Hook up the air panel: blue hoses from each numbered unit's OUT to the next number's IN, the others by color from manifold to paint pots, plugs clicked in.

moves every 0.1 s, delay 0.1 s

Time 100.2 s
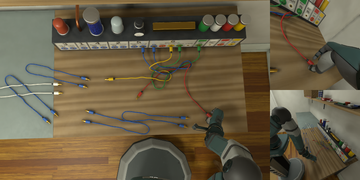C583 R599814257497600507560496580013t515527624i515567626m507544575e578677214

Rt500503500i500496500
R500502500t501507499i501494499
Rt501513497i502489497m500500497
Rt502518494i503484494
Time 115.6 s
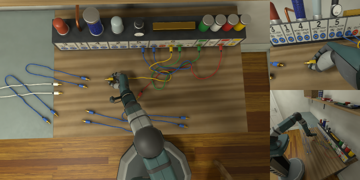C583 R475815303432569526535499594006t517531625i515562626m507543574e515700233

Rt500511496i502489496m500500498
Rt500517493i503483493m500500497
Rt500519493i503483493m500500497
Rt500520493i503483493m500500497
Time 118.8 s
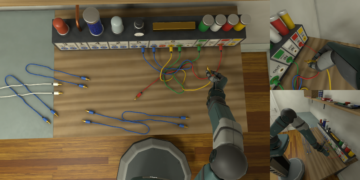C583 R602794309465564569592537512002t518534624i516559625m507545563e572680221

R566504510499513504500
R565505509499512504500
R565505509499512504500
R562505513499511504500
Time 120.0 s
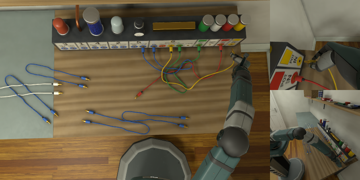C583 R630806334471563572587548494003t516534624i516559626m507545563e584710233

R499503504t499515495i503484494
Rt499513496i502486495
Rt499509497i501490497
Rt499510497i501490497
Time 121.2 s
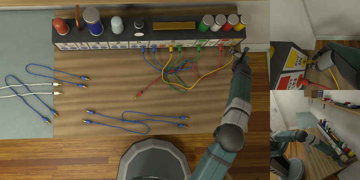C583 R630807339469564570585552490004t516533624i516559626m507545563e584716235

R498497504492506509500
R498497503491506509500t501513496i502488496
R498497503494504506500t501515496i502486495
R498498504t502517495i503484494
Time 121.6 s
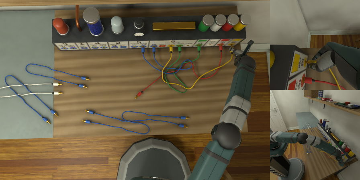C583 R629806340467568565577559478003t515534624i516559626m507545563e584722236

R497499505t502518494i503482493
R498499506t503520492i504479491
R498500507500500500500t504521492i504478491
R499500507t504520492
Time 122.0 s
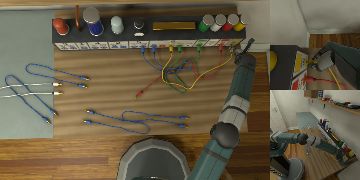C583 R629806341466568565577560477002t514536624i516560626m507545563e584725237

R499500506
hold
hold
hold
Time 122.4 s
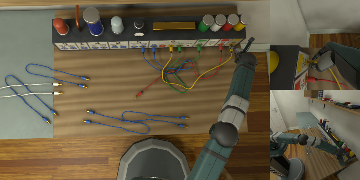C583 R629806342466568565577560477002t514536624i516560626m507545563e584726237

hold
R499500502t503510497i502489496
R500500500t500499500i500499500
R501501496502498497500t500498500i500502500
R501502490504495495500t500499500i500501500
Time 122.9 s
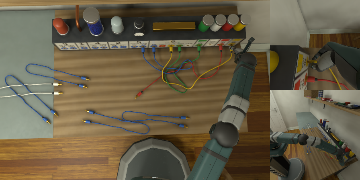C583 R629806341467568565578559478005t514533624i516561626m507545563e584724237

R501502483505493492500t500499500i500502500
R501502480506492491500
R501502486504494493500
Rm500500501
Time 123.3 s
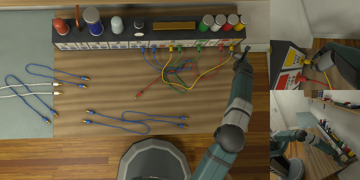C583 R629807335468567567585551490007t514533624i516563626m507545563e584712234

Rt500499500m500498504
Rm500497506
Rt501504501i501493500m499499510
R499500500t501504501
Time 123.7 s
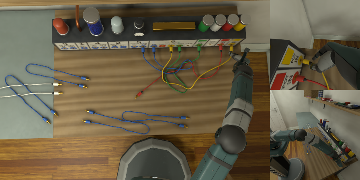C583 R630807335468567567586551491005t514532624i516562626m507543569e585712234

R498501501t501504500i501493499
Rt500506499i500493499
Rt500501500i500494500
R501499501i500496500
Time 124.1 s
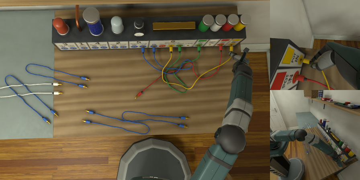C583 R629807335468567567586551491000t515536625i516555626m506544574e584712234

R502498503t501507498i501494498
R501497508t501514496i502488496m500500497
R500497512500500501500t503518494i503485493
R498496514m500500497
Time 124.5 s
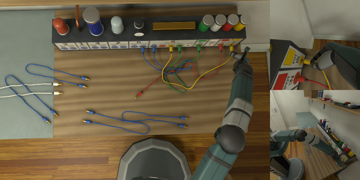C583 R630806336467567567585551490000t511539624i516554626m506544572e584714234

R497496516t505511497i502488496m501500497
R496496517t505506499i501492498m501500497
R495497519i501491497m500500497
R494498518501499500500
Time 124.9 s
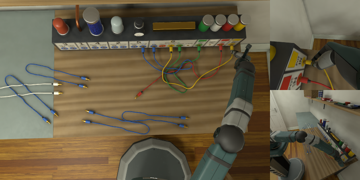C583 R630804339467567567585552490000t512542623i516557627m507544568e584717235

hold
hold
R494504508501500500500
hold
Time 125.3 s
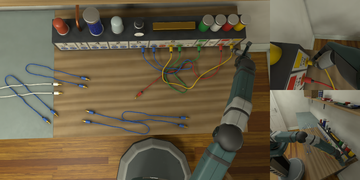C583 R630803340467567566585552490000t507545622i516556626m506544567e584717236

R494504508
R495504507i502489497m500500501
R497502502t508497501i501494498m500500502
R499500496500501500500t508489502i500503499
R499498493t507484502i499510499m500500506
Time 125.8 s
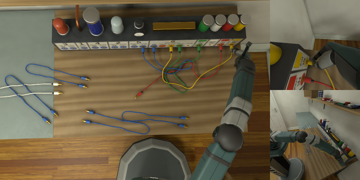C583 R630803340467567567585552490000t511543623i516556626m506544569e584715235

R500496489500501500500t502492501i499504499
R504487485500499498500t500491500i499510499m500499504
R504479483498495496500t500495500i499506500m500500501
R487475479497486492500i500505500
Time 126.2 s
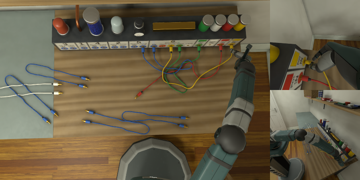C583 R631800335468567567586550491009t515530624i515564625m506544574e584707232

R464476476495477488500
R448480476495472485500
R441485478495471485500
R438489480495470485500
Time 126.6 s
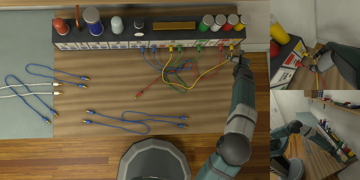C583 R616791325462577551592534517013t515527624i516567625m506544574e576688226

R436490480495469485500
R435491479496468484500
R435493479496468484500
R435496479497468484500
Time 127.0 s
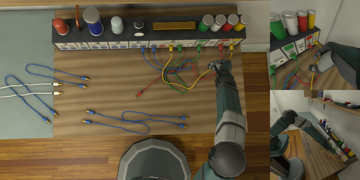C583 R591788315463588529582516555013t515527624i516567625m506544574e565676220

R434499479497468484500
R433501479498467484500
R432504479499466483500
R433508478500466483500
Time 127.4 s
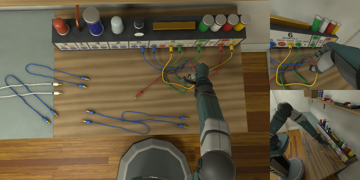C583 R565787305477596512550502586013t515527624i516567625m506544574e554670215

R433510478500466484500
R434512478501466484500
R434515477502466484500
R434516476503466484500
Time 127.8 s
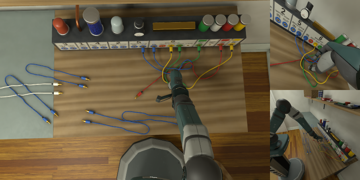C583 R541792295497600506503494600013t515527624i516567625m506544574e544668214

R435517476503466484500
R439520477504467485500
R447523480504471487500
R464525487503480491500
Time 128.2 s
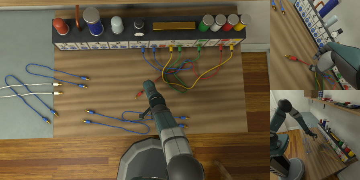C583 R517799286515598515456493589013t515527624i516567625m506544574e533671216

R481525494502489495500
R492517498501495498500
hold
hold
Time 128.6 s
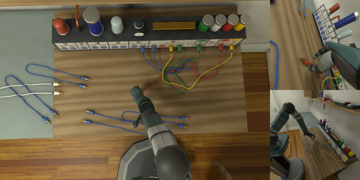C583 R511807284520596520442495582013t515527624i516567625m506544574e529675220

hold
R499509500
R499517501
R499520501
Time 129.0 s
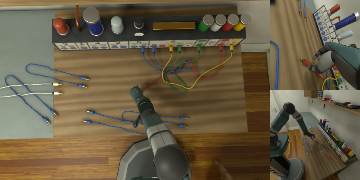C583 R510809283520596520442495582013t515527624i516567625m506544574e528678222

R499517500t500503500i500496500
R500510499t500504499i500497499
R500504500t500503500i500497500
Rt501505499i500496499m500500499
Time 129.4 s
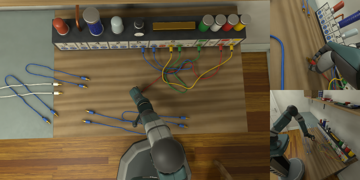C583 R510815283520596520442495582010t514529624i516564625m506544574e527681225

Rt502511497i501490497m500500497
Rt502518495i502484495
Ri502487496m500500497
Rm500500497
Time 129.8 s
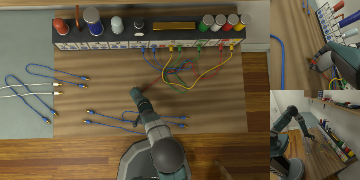C583 R510815284520596520442495582002t514534623i516559624m506544571e527681225

R500501500500501501500i502488496m500500497
R501501501497508506500t502511497i501490497m500500497
R502501502494516512500t502508498i501493498m500500497
R503501502492522516500t503506499i501495499m500500497
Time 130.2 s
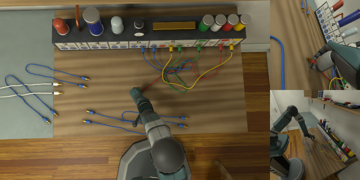C583 R510815284516597516449494586002t514534623i516559624m506544568e528681225

R503501501492525518500t502503499i500497499m500500497
R504501501493527520500t502502500i500499500m500500497
R505502500495528521500t503500500i500500499m500500499
R505502499497528522500t502500500i500501500m500500501
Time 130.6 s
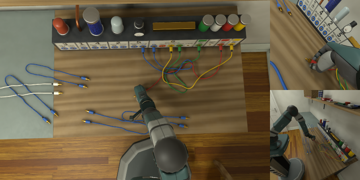C583 R510815284493600504484494599004t514533623i516561625m506544564e530681226

R505502498499527523500t502499500m500500503
R504503498501526523500t502500500i500498500m500500504
R504504498504525524500t502504499i501493498m500500502
R504504497506524526500t502508498i501488496m500500499
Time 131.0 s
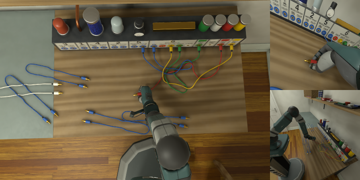C583 R511815284464592512523496597005t514534623i516563625m507544567e531684228

R504505496508522526500i502488496m500500497
R504505497509518524500t502508498
R503505496509514520500t502511497i502487496m500501498
R502504498506508513500t503513496i502485495m500501498
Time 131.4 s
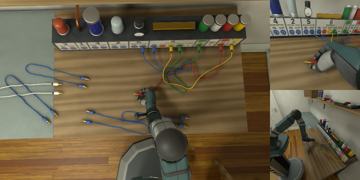C583 R511815283441573535550498586003t515534623i516561624m507544565e531693234

hold
hold
R501502499t502513496
hold
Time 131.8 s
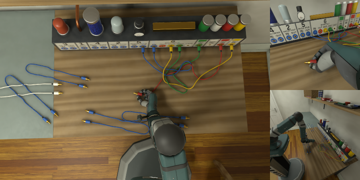C583 R511815283438567541554499584003t515535623i516561624m507545563e530695235

hold
R501491500499501502500t502516494i502482493
R503479502497504505500i503482493
R509469510494510511500t503514495i503484494m500500499
R516467519491516517500t503508498i502490497
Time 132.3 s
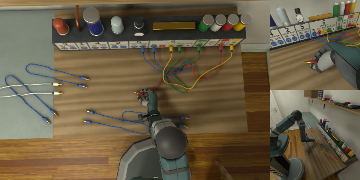C583 R512808285435564542559507580003t514535623i517561624m507545563e532687231

R522472526489520520500t502505499i500492498
R524480529489522521500t502507498i501491497
R525485530489523521500t501510497i501489496
R525488530490523521500t501513496i502488496
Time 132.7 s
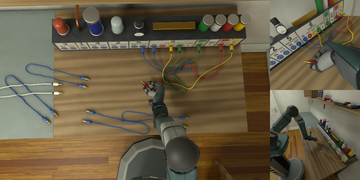C583 R521798297433551554574538556004t516533624i516560624m507545562e538679225

R525492530490523520500t501515495i502486495
R526497531490524520500t501517494i502484494
R526502531491525520500t501519493i503482493
R525506531491525519500
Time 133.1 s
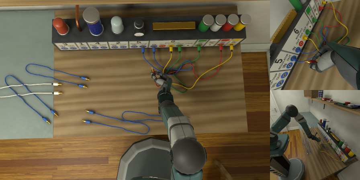C583 R531796310441541570572566523003t516534624i516559624m507545562e542679226

R524510533491524518500t501520493
R522512534492523517500
R517517533494517512500
R510519530497510507500
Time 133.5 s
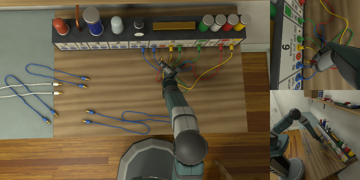C583 R540801325456537582557582494002t516534624i516559624m507545562e544687232

R504518524499505503500
R502514518500502502500
R501508510
R501502504500500500500
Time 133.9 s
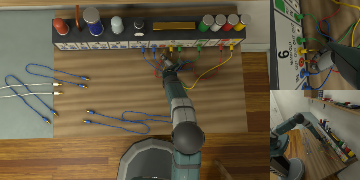C583 R541807332458537583554584490002t516534624i516559624m507545562e545695237

R500500501
hold
R499501501
R496503506
R492505511500500501500
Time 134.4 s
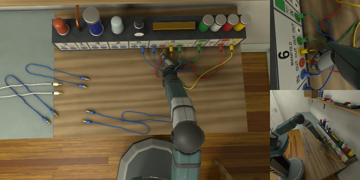C583 R541807333458537583554584490002t516534624i516559624m507545562e544696237

R493504512
R497502509
R500499505t501514496i502488496
R500498504t501516495i502486495
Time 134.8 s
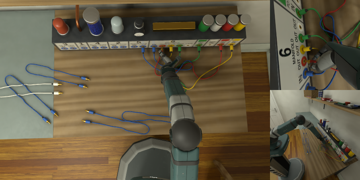C583 R539809337458537583553584489002t516534624i516559624m507545562e544698238

R501497503500500500500t502518494i503483494
R502497502t502521492i503481493
R502496501500500500500
R502496501
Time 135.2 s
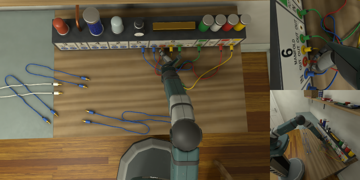C583 R539808337459537583553584489002t515535624i516559625m507545562e544698238

R503496502499500500500i504480492
R503496502
R501497503
R500497505
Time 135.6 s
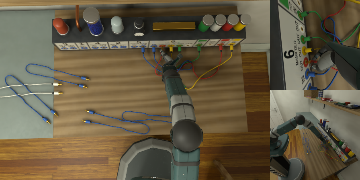C583 R540807337459539583553584487001t514536623i518559625m507545562e544697238

R499497506
R499498507
R499500505t502508497i499493497m500500501
R499500505t502504499i498497499m500500502
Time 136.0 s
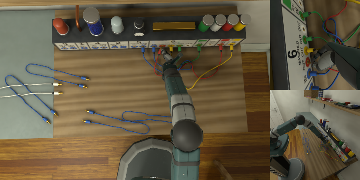C583 R540806339459538583553584487000t514543621i519551622m507545562e545698238

Rt501492503i497505503m500499512
Ri499506503
Rt502502500i500501500m500499507
Rt501503501i500498501m499500503
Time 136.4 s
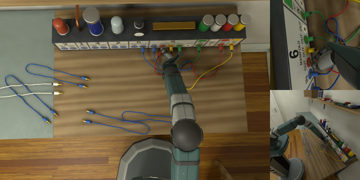C583 R540806340459538583553584487000t515536624i516556625m507543573e545698238

hold
Rt500502501
Rt500504500i501495499
R499500500t500505500i501494499
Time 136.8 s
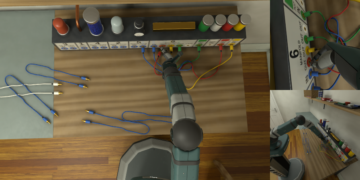C583 R540806340459538583553584488000t515540625i516554626m506543574e544698238

R500499496500499499500t500496500i500505500
R501498485500496497500t500484499i499516499
R502497476500491493500t500493499i499506499m501500500
R502498476500482486500t500485500i499515500
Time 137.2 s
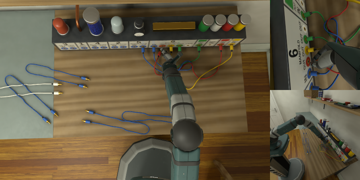C583 R540806336457540581556582490003t515533625i516560625m506543575e545695236

R503499482500473480500t500495500i499507500
R502500488499469476500t500491500i499510500
R501500490499469476500
R501500491499468476500t500495500i500505500
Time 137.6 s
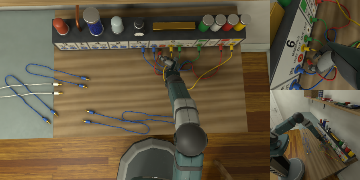C583 R541806328443555562577563515017t515524625i515570625m507543574e547691235

R500500492499468476500t500497500i500504500
R500500493499468477500i500504500
R499500492499468477500
R499500492499468477500i500500501
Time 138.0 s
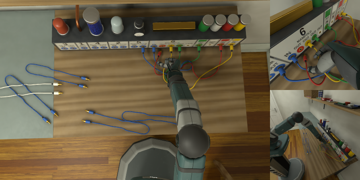C583 R541807324443575534578536551023t515521624i515575625m507543574e548689233

R498500492499468477500t500499500i500499500
R498500492499467477500
R497496492499469479500t501500500i500498500
R497486493500473482500t500501500
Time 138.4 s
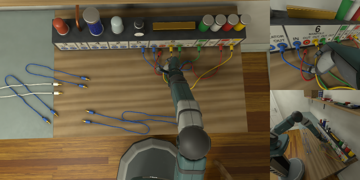C583 R541807320461591510554515583024t515520624i515574625m507543574e547688232

R497476495500480487500t500502500i500499500
R498470497500489493500t500508499i501493499m499500499
R499473498t500501500i500498500m499500500
R500484500
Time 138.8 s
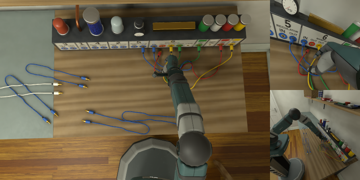C583 R541798317475597502535507593017t515524624i516570625m506543574e547681227

hold
hold
hold
R500500499499506504500
